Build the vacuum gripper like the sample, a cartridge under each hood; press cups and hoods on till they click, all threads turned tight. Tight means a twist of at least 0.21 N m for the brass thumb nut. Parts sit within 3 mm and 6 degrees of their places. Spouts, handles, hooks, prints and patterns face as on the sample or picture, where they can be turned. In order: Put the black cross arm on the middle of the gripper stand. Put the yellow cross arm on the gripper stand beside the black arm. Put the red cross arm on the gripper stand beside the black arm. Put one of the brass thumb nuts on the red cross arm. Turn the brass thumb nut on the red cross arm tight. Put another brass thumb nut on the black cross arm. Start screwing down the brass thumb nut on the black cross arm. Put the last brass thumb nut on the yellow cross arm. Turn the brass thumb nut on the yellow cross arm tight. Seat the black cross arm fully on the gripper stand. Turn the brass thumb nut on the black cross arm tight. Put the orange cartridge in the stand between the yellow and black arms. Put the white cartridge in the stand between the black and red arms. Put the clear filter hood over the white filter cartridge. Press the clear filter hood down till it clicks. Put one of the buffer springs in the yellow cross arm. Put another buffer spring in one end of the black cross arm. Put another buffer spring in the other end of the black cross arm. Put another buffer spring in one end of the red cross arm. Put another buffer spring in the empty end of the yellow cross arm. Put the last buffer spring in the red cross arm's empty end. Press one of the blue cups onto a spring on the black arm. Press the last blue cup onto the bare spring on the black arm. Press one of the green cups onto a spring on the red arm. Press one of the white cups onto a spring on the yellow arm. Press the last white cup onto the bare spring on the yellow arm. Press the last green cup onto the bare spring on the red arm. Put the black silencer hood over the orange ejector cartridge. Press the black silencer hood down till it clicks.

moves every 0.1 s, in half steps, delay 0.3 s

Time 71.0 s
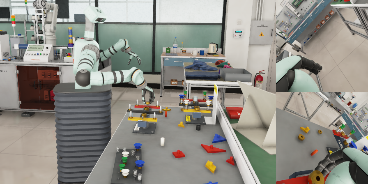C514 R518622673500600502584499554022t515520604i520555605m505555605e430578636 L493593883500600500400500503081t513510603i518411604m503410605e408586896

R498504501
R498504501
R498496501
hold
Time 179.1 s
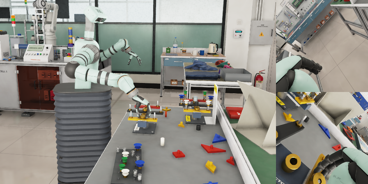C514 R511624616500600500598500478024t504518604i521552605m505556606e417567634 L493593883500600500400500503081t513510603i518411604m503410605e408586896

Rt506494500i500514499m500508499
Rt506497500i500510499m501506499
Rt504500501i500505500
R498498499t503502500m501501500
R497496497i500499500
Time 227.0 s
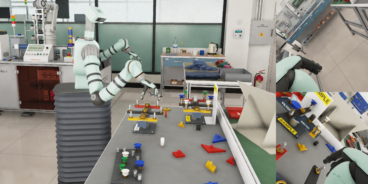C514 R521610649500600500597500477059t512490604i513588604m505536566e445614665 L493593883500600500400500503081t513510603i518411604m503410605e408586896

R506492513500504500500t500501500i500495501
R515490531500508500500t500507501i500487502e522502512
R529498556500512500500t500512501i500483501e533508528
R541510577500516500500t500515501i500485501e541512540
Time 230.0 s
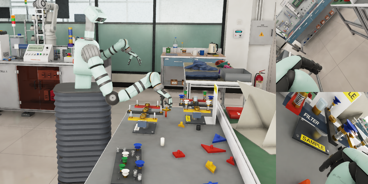C514 R548636697500600500579500439022t513515604i513563605m505536562e463620691 L493593883500600500400500503081t513510603i518411604m503410605e408586896

R498522499t500504500i500496500
Rt500504500i500496500
R499502498t500504500i500496500
R499498498t500504500i500496500
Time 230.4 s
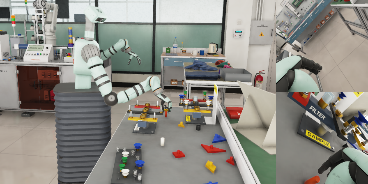C514 R548644697500600500579500439013t513521605i513558605m505536562e461621690 L493593883500600500400500503081t513510603i518411604m503410605e408586896

Rt500504500i500495500
Rt500504500i500495500
Rt499504500i500495500
Rt499504500i500495500
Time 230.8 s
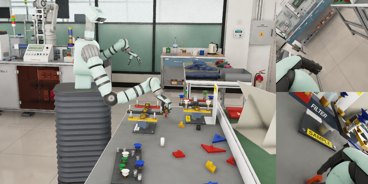C514 R548644697500600500579500439008t513525605i513554605m505536562e461621690 L493593883500600500400500503081t513510603i518411604m503410605e408586896

Rt500501500i500497500
Rt501505498i501495498
R498494499t501509496i501491496m500500498
R498478499t501513495i502489495m500500497
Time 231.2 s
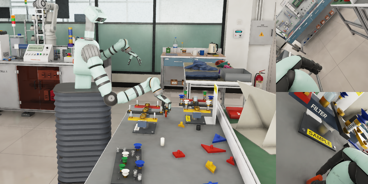C514 R548644697500600500579500439003t512528605i513550606m505536562e461621690 L493593883500600500400500503081t513510603i518411604m503410605e408586896

R498456499t501512496
R490426495m500500497e516496512
R478406488m500500497e518496518
R460404476e509502524
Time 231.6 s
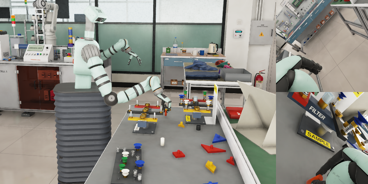C514 R548641698500600500579500439001t513529604i513549605m505537560e461621690 L493593883500600500400500503081t513510603i518411604m503410605e408586896

R444414464e502506527
R434428453m500500497e494508523
R431442441498500501500
R429454427
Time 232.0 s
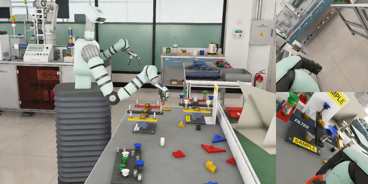C514 R542622694501600501579500439001t513529604i513548605m505537557e463621694 L493593883500600500400500503081t513510603i518411604m503410605e408586896

R430466418m500500498
R435476413
R443484406498502501500e481500464
R452492399t502511497m500501499e472498439
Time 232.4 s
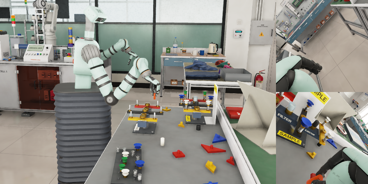C514 R525610678501600500580499440001t513529604i513548605m505537555e460623698 L493593883500600500400500503081t513510603i518411604m503410605e408586896

R459498397e465494431
R467504395
R477508394
R486514396
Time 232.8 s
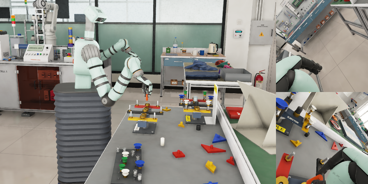C514 R514608657501600500579499439001t513529604i513548605m505538553e455623687 L493593883500600500400500503081t513510603i518411604m503410605e408586896

R495520404
R501520431
R500516458
R501508483
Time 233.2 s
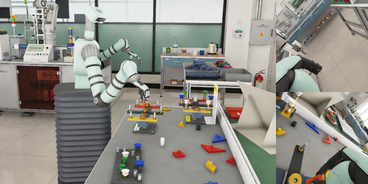C514 R511612635500600500579500439001t513529604i513549605m505538553e446619672 L493593883500600500400500503081t513510603i518411604m503410605e408586896

R499502496498500499500
hold
hold
hold
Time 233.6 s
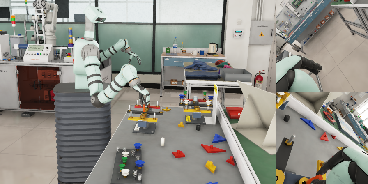C514 R512614629501600499579499439001t513529604i513549605m505538553e444618670 L493593883500600500400500503081t513510603i518411604m503410605e408586896

hold
hold
R499498502
hold
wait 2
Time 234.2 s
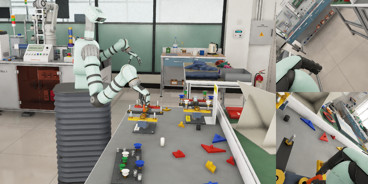C514 R512614629501600499579498439001t513529604i513549605m505538553e444618670 L493593883500600500400500503081t513510603i518411604m503410605e408586896

R499500498502500499500
R499502496504500501500
R499506496503500503500
R498508499503500503500
R498508499
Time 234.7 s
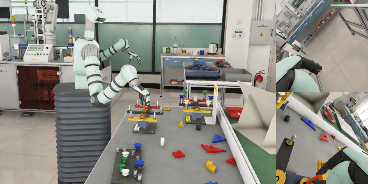C514 R512615629501600500579500439001t513529604i513549605m505538553e444618670 L493593883500600500400500503081t513510603i518411604m503410605e408586896

R498508499
R498508501
R498508501
R498508501
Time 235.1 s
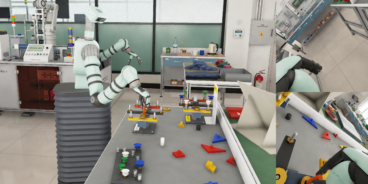C514 R512617629499600502579502439001t513529604i513549605m505538553e444618670 L493593883500600500400500503081t513510603i518411604m503410605e408586896

R499510498
R499512498
R498514499
R498514499
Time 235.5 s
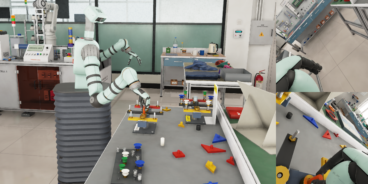C514 R512619629499600502579501439001t513529604i513548605m505538553e443619670 L493593883500600500400500503081t513510603i518411604m503410605e408586896

R499516496
R499516496
R498514499
R498512499
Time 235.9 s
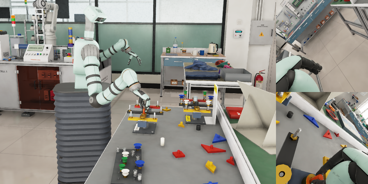C514 R512621629500600501579501439001t513529604i513548605m505538553e442619671 L493593883500600500400500503081t513510603i518411604m503410605e408586896

hold
R499498498
hold
Rt502512496i502491497
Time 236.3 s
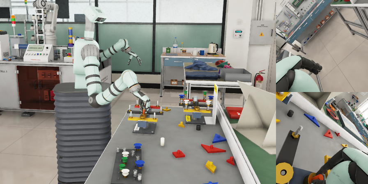C514 R512622629500600502579501439001t513529604i513548604m505538553e441620671 L493593883500600500400500503081t513510603i518411604m503410605e408586896

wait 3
Rt501508498i500494499
Rt500501500i500499500
Rt500499500i500501500
Rt500498500i500501500
Rt500498500i500502500
R498498499t500498500i500503500
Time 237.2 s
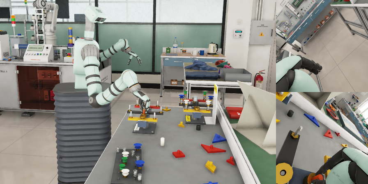C514 R512622629499600502579502439003t513528605i514549605m505538553e441619671 L493593883500600500400500503081t513510603i518411604m503410605e408586896

Rt500492500i500510500m500499502
Rt500487500i499516500m500498504
Rt500485500i499516500m500498506
Rm500499506
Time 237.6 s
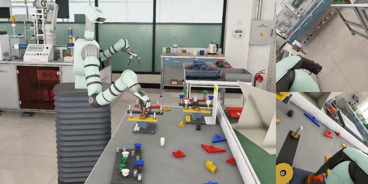C514 R512622629499600502579502439006t513525605i514551605m505538553e441619671 L493593883500600500400500503081t513510603i518411604m503410605e408586896

Rm500501505
hold
Rm500501502
hold
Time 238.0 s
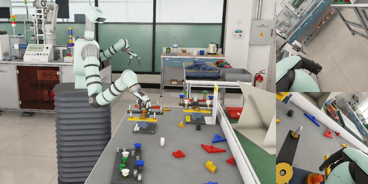C514 R512622629499600502579502439028t513511605i513568605m505536559e441619671 L493593883500600500400500503081t513510603i518411604m503410605e408586896

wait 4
R498492499
R498476499
R504460507500498500500
R517448524500490500500
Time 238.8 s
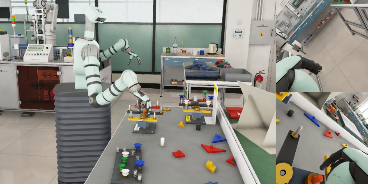C514 R512622629499600502579502439031t513509605i513568605m505537562e441619671 L493593883500600500400500503081t513510603i518411604m503410605e408586896

R534442544500484500500
R545450560500480500500
R549462567499480498500
R549468567499480498500
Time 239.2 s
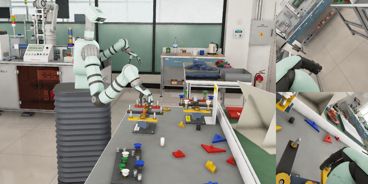C514 R516612634499600502583502444031t513509605i513568605m505537562e449617670 L493593883500600500400500503081t513510603i518411604m503410605e408586896

R542476557500482500500
R528484540502488499500
R517490522502492499500
R507494508
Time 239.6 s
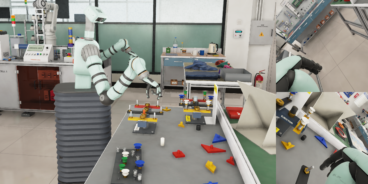C514 R527605648499600501590501457031t513509605i513568605m505537562e459614673 L493593883500600500400500503081t513510603i518411604m503410605e408586896

hold
hold
B500499500
B497494500
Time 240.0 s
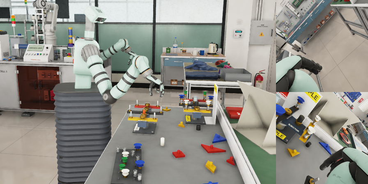C514 R529604651499600501592501461031t513509605i513568605m505537562e461614673 L493593883500600500400500503081t513510603i518411604m503410605e408586896

R498498499 B494485500
B491476500
B488468499
B484461499
B481454500
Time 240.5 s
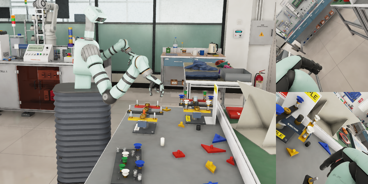C514 R528604648499600501592501461031t513509605i513568605m505537562e459614667 L492594880500600499400500503081t513510603i518411604m503410605e407586890

B480449500
B478444499
B476440499
B475438499
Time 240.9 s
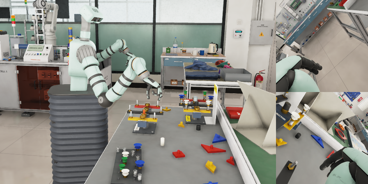C514 R524604630499600501592501460031t513509605i513568605m505537562e456614652 L489593862500600500400500503081t513510603i518411604m503410605e403586876

B475437499
B475437499
B476438500
B477441500
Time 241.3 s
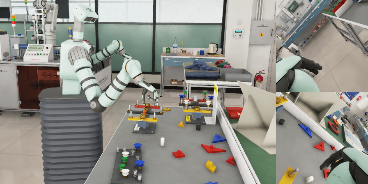C514 R516604599499600501592501460031t513509605i513568605m505537562e447614618 L482593831500600500400500503081t513510603i518411604m503410605e396586841

B478445499
B480450499
B482456499
B485462500
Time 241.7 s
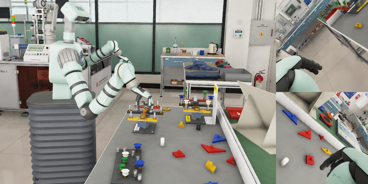C514 R510605570499600502592501460031t513509605i513568605m505537562e441614590 L475593802500600500400500503081t513510603i518411604m503410605e389586813

B488469500
B491477500
B494486500
hold
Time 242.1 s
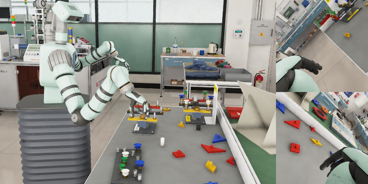C514 R504605550499600502592501460031t513509605i513568605m505537562e436614572 L470592782500600500400500503081t513510603i518411604m503410605e385586795

hold
hold
hold
hold
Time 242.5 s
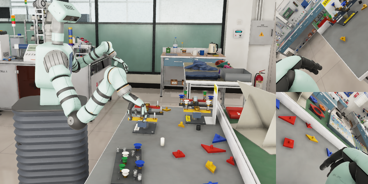C514 R503605544499600502592501460031t513509605i513568605m505537562e435614568 L469592776500600500400500503081t513510603i518411604m503410605e384586791

hold
hold
hold
hold
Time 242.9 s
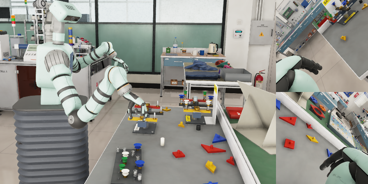C514 R503604546499600501592501460031t513509605i513568605m505537562e435614568 L469593778500600500400500503081t513510603i518411604m503410605e384586791

R506504513500496500500
R518516524500492500500
R531528541499486498500
R542538556499482498500
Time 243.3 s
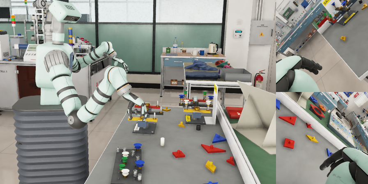C514 R504605546499600501592501460031t513509605i513568605m505537562e435614569 L469593777500600500400500503081t513510603i518411604m503410605e384586791

R547544565500480500500
R549544567500478500500
R549546567499478498500
R549546565501478498500
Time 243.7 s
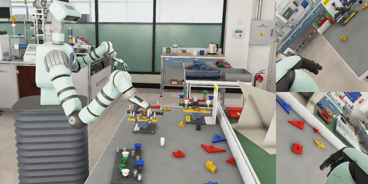C514 R510611554499600501595501469031t513509605i513568605m505537562e435615571 L469593777500600500400500503081t513510603i518411604m503410605e384586791

R549546565501478498500
R549544567501478498500
R546542563499480498500
R542538556499482498500
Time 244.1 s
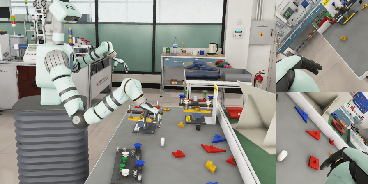C514 R521622569499600500599501485031t513509605i513568605m505537562e437616576 L469593777500600500400500503081t513510603i518411604m503410605e384586791

R531528541501486498500
R518516526501490498500
R508506512
hold
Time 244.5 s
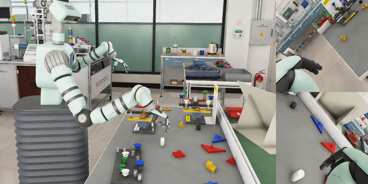C514 R532632583499600499600501500031t513509605i513568605m505537562e442616580 L469593777500600500400500503081t513510603i518411604m503410605e384586791

hold
hold
hold
R497512497t500503500i500497500
